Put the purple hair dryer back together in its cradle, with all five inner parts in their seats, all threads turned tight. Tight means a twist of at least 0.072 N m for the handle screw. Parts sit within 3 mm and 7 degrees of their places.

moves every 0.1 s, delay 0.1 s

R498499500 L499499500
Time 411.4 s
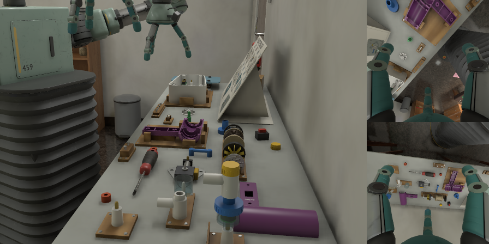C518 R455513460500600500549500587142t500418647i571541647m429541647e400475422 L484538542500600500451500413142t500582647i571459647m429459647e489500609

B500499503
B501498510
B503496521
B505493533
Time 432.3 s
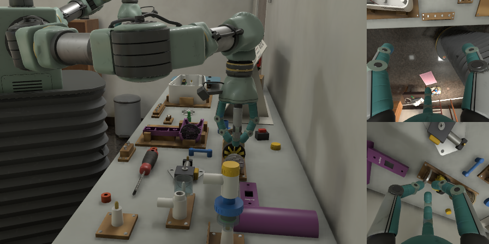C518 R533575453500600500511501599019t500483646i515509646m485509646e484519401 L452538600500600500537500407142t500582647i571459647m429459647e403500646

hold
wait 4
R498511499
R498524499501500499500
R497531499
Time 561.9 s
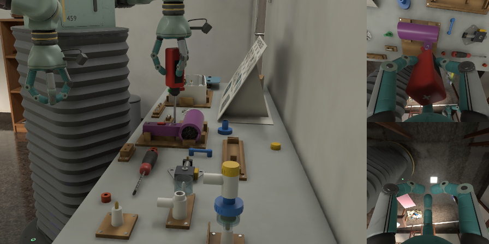C518 R418562477500600500441500419014t500485633i513507632m487508633e353479462 L495545506502600501549500413041t500526645i527484645m476485645e514484574

Lt501491497
L501504502500501500500t501491497m530507486
Lt501491497
L500502502500502500500t501491497
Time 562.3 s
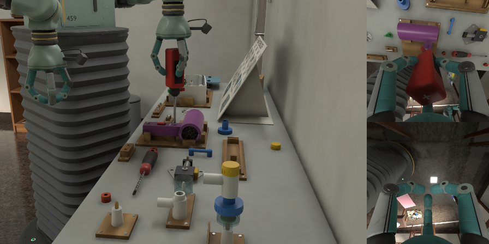C518 R418562477500600500441500419014t500485633i513507632m487508633e353479462 L495546506502600501548500412041t500526645i527484645m475485645e514484574

L500503502t501491497
Lt501491497
Lt501491497
L500503502500501500500t501491497
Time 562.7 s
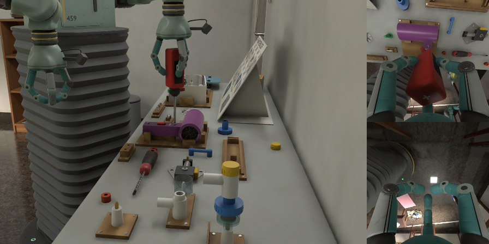C518 R418562477500600500441500419014t500485633i513507632m487508633e353479462 L495546506502600501547500412041t500526645i527484645m475485645e514484574

Lt501491496
Lt501491497i467514482
L500498502500500500500t501491497i467517481m533504486
Lt501491497i470520481m535501486
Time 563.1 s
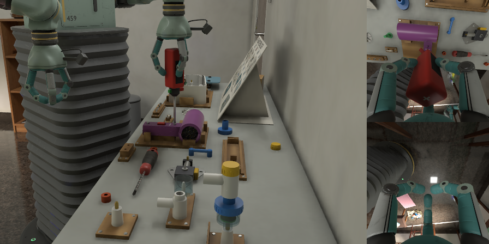C518 R418562477500600500441500419014t500485633i513507632m487508633e353479462 L495546506501600501547500412041t500526645i522479645m471490645e514484574

Lt501490496i473524481m537497485
Lt501490496i475526481
Li477526482m539494485
Lt501489495i479526483
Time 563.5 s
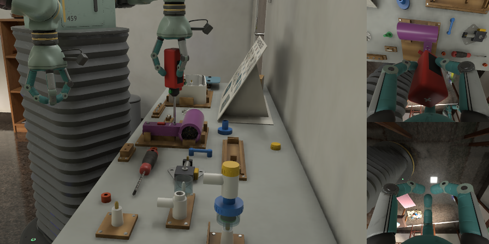C518 R418562476500600500441500419014t500485633i513507632m487508633e353479462 L495546506501600500549500413042t500526645i517478644m468494645e514484574

Li480524485
L500498501
hold
Lt501487495m532501486
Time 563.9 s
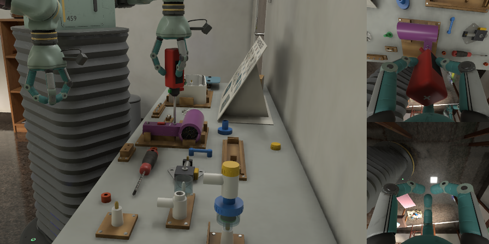C518 R418562476500600500441500419014t500485633i513507632m487508633e353479462 L495546506501600501548500412041t500527645i525483645m474488645e514484574

Lm531502487
Li471518484m530502487
L500498502500498500500t501487495
L499498502500492499500t501487495
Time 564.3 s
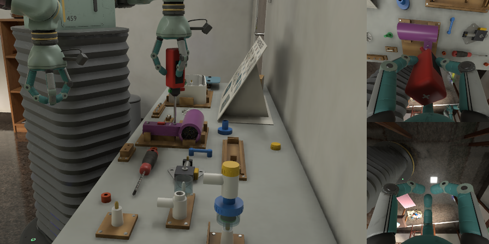C518 R418562476500600500441500419014t500485633i513507632m487508633e353479462 L495546506501600501547500412041t500526645i527485645m476487645e514484574

L499498502499485499500t501487495
L499498502499482499500
L500498502499482500500t501487495i469515484m527504488
L500497502500485500500
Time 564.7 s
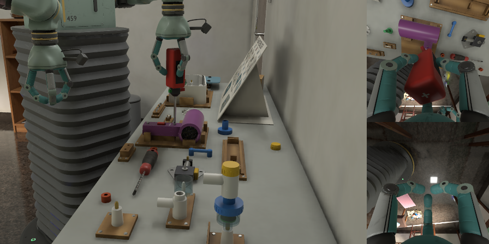C518 R418562476500600500441500419014t500485633i513507632m487508633e353479462 L495546506502600501559499419041t500526645i530488646m479484645e514484574

L500496501500488500500t501488495i465512484m524507489
L499495501500490500500
L499495501499492500500
L500494502499493500500t501488495i465512483m523508489
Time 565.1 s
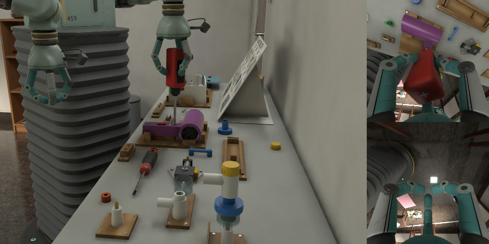C518 R418562477500600500441500419014t500485633i513507632m487508633e353479462 L495545506502600501571500430041t500526645i531487646m479484645e514485574

L500494502500494500500t501488495i465511483
L500494502500495500500t501488496i464511483
Lt501489496
L500496502t501489496
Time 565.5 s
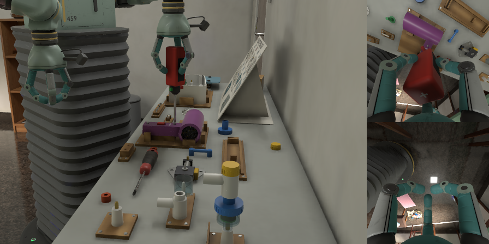C518 R418562477500600500441500419014t500485633i513507632m487508633e353479462 L495544506502600501576499435041t500526645i530486646m479485645e514484574

Lt501489495
L500497502t501489495i465512482
Lt501489495
Lt501489495
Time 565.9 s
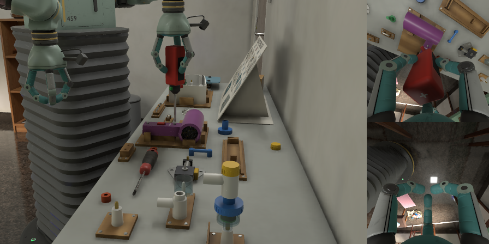C518 R418562476500600500441500419014t500485633i513507632m487508633e353479462 L495544506502600501577499436041t500525645i530485646m478485645e514484574

L500496502t501489495
L500485503500499500500t501489495m524508488
L500473506t501489495i465512482
L502470522500496500500t501489496i464512482
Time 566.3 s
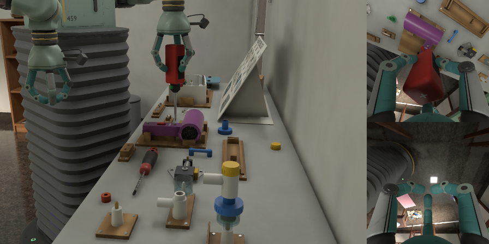C518 R418562476500600500441500419014t500485633i513507632m487508633e353479462 L495542506502600501577499437041t500525645i529485646m478485645e514483574

L505477542500493500500t501489496
L508485562500490501500t501489496i465513482m526507488
L510490573500488501500t501489496
L511492579500487501500t501489495
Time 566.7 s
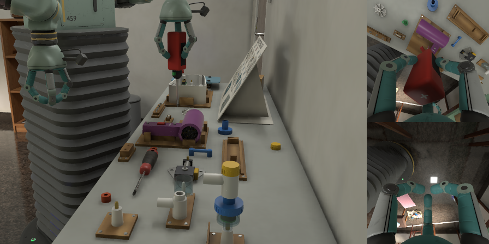C518 R418562476500600500441500419014t500485633i513507632m487508633e353479462 L497535520502600501582499443041t500526645i528484646m476486645e520479583

L511494579501486501500t501489495m526506488
L512494578501485501500t501489495
L515494577501483501500t501489496i466513483
L518494576501482500500t501490496
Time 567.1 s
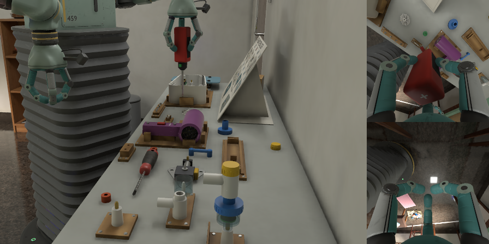C518 R418562477500600500441500419014t500485633i513507632m487508633e353479462 L501533546501600501591500458041t500525645i528484646m476486645e529480606

L521495575501480500500t501490496i466514482
L523496574500480500500t501489496
L524496573500479500500t501490496m527505488
L524496573500479500500t501490496
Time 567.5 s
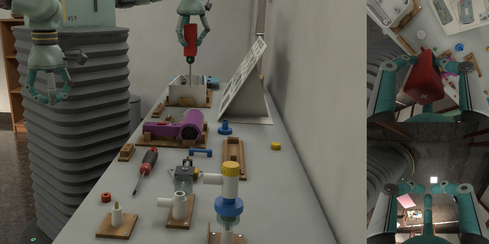C518 R418562477500600500441500419014t500485633i513507632m487508633e353479462 L508532572500600501598500480041t500526645i528484646m476486645e532481633

L524495572501479500500t501490495
L524496572501479500500t501490495
L524496571501479500500t501490496
L524497571501479500500t501490496
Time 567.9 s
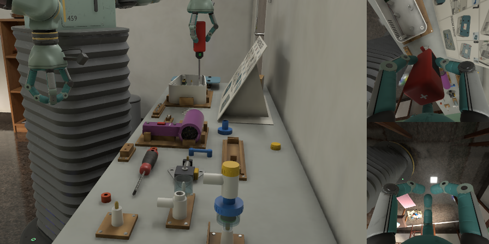C518 R418562477500600500441500419014t500485633i513507632m487508633e353479462 L517531596500600501600500505041t500526644i528484646m476486645e527484661

L524497571501479500500t501490496
L525498571500478500500t501490496
L525498571500478500500t501490496
L525498571500478500500t501490496
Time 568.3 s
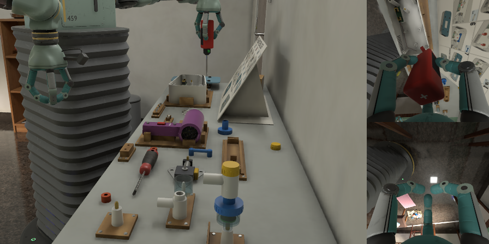C518 R418562477500600500441500419014t500485633i513507632m487508633e353479462 L525531621499600501596501530041t500526645i528484646m476486645e514488685

L525498571501478500500t501490496
L525498570501478499500t501490496
L526498570501478499500t501490496
L527498569501478499500t501490496
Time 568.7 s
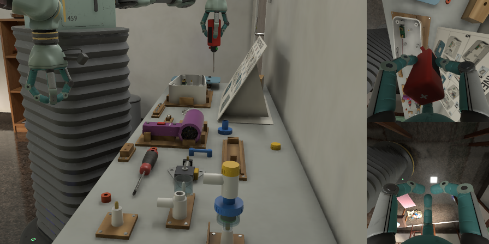C518 R418562477500600500441500419014t500485633i513507632m487508633e353479462 L534531645498600500585501553041t500526645i528484646m476486645e500493700

L530499568501478500500t501490496
Re502500500 L536501563501478500500t501490496e488491508
L544502557501477500500t501490496
L554505545501477499500t501490496
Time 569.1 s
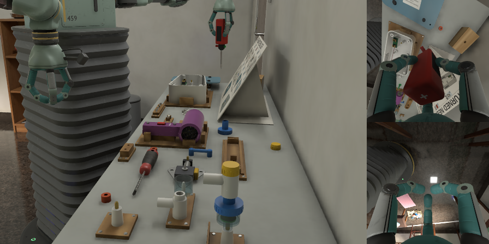C518 R418562477500600500441500419014t500485633i513507632m487508633e353479462 L545532668498600500568501573041t500526645i528484646m476486645e491492706

L563507533501478499500t501490496
L570509519501480499500t501490496
L572511509501481499500t501490496
L566511501501484499500t501490496
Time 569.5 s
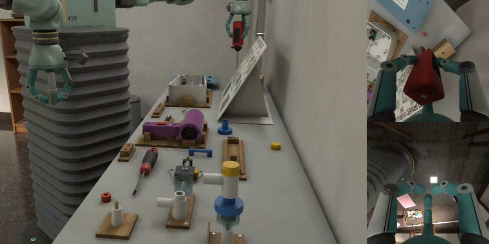C518 R418562477500600500441500419014t500485633i513507632m487508633e353479462 L566535679498600500547501588041t500526645i528484646m476486645e499490700

L554509498501487499500t501490496
L534504497501492499500t501490496
L516500497t501490496
Lt501490496
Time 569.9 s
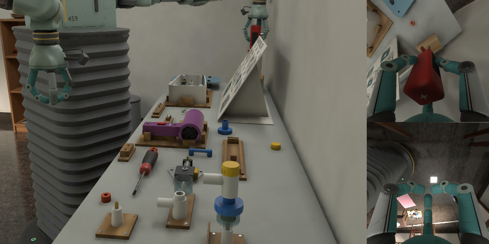C518 R418562477500600500441500419014t500485633i513507632m487508633e353479462 L584539680498600500534501594041t500526645i528484646m476486645e514490684

Lt501490496
Lt501490496
Lt501490496
Lt501490496
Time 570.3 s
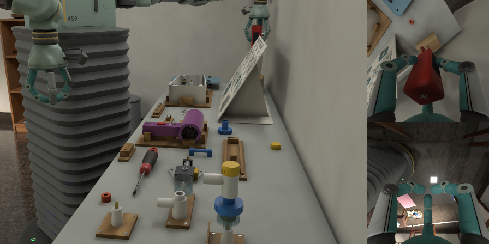C518 R418562477500600500441500419014t500485633i513507632m487508633e353479462 L584539680498600500533500594041t500526645i528484646m476486645e515491683

Lt501490496
L498497498t501490496
L497497498t501490496
L497497498t501490496
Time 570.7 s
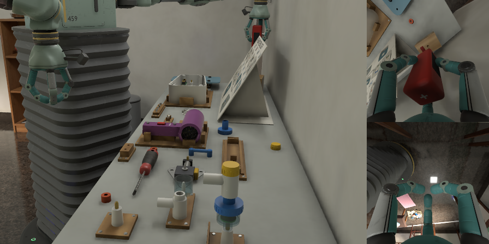C518 R418562477500600500441500419014t500485633i513507632m487508633e353479462 L585539679498600501533500594041t500526645i528484646m476486645e516491682

Lt501490496
Lt501490496
Lt501490496
Lt501490496
Lt501490496
Lt501490496
Lt501490496
Lt501490496
Lt501490496
Lt501490496
Lt501490496i465514481
Lt501490496
Lt501490496
Lt501490496i466513482
Lt501490496
L497497501t501490496
Lt501490496
Lt501490496
